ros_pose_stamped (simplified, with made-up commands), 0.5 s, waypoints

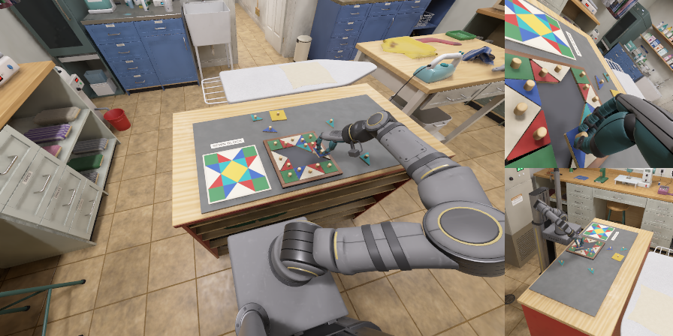R 371 -232 71, 3 1 -100, 86 51 3, 7, tips 13 29 105, 18 48 106, 4 50 106. Base. Head -14 54. Camera 9 140 574, 56 -14 -81, -25 -97 0
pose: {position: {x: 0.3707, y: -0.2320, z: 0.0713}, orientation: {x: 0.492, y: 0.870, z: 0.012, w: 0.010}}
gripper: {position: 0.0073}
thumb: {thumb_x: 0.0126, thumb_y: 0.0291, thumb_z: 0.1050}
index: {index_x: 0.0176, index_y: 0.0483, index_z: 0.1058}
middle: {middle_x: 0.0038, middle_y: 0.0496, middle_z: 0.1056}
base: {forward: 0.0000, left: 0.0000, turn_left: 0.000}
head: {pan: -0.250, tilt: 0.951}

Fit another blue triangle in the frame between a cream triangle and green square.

pose: {position: {x: 0.3669, y: -0.2329, z: 0.0610}, orientation: {x: 0.515, y: 0.857, z: 0.009, w: -0.002}}
gripper: {position: 0.0000}
thumb: {thumb_x: 0.0128, thumb_y: 0.0322, thumb_z: 0.1042}
index: {index_x: 0.0173, index_y: 0.0466, index_z: 0.1057}
middle: {middle_x: 0.0034, middle_y: 0.0486, middle_z: 0.1054}
